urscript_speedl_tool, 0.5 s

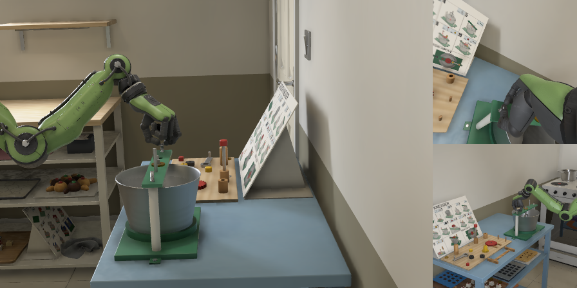R -148 385 1547, 1 100 0, 93 -1 -37, 4, tips 17 33 107, 19 58 108, 6 45 64, -10 42 57. Base. Camera 571, -1 24 97, 100 3 0

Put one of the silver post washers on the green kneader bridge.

speedl(in_tool([0.000, -0.001, 0.020, 0.00, 0.00, 0.00]), a=5)
rq_move(255)
set_thumb([0.000, 0.000, 0.000])
set_index([0.000, 0.000, 0.000])
set_middle([0.000, 0.000, 0.000])
set_ring([0.000, 0.000, 0.000])
set_base([0.000, 0.000, 0.000])
